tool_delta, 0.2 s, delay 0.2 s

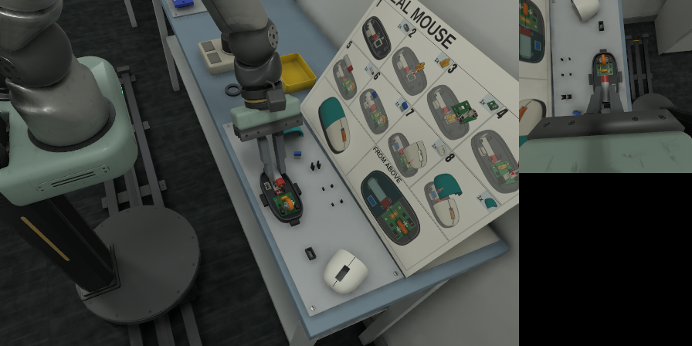R 32 512 391, 18 87 -45, -93 0 -36, 13. Camera 558, 1 80 59, 100 -1 0

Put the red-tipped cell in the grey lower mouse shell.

R496501505500500500495
